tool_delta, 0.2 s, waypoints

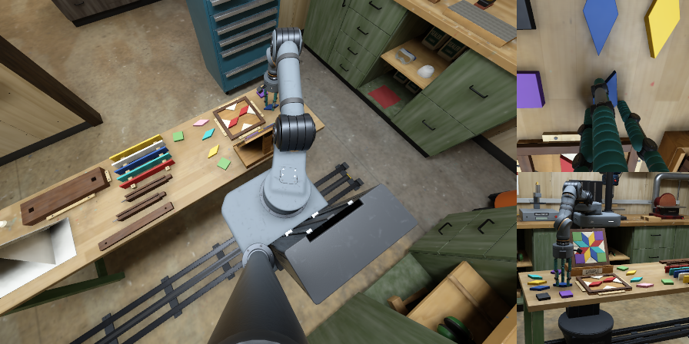R 78 816 749, 0 100 0, 98 0 -20, 45. Base. Camera 839, 0 93 36, 100 0 0

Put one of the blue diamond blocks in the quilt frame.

R499499484500500501494
